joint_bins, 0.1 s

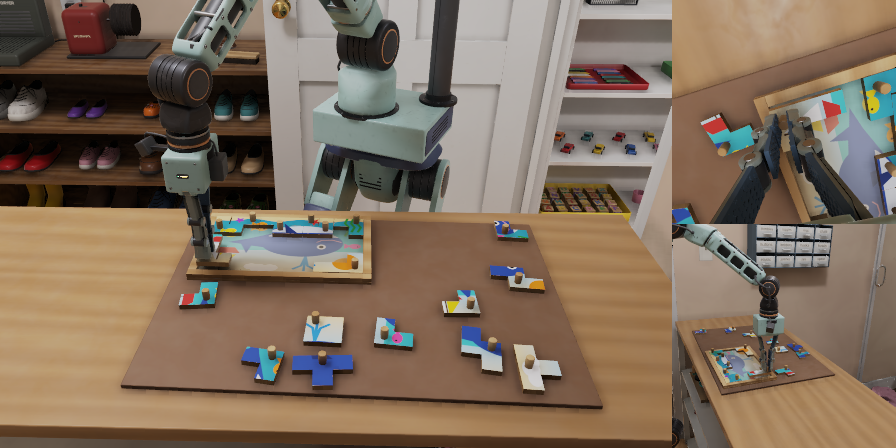R joints 6 39 1 87 -1 53 64, 585 -50 61, 0 0 -100, -93 -36 0, 10. Torso joints 309. Base. Camera 1217 507 618, -76 -37 -54, -44 90 0

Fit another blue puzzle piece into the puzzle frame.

128 129 128 127 128 128 128 0 128 128 128 128
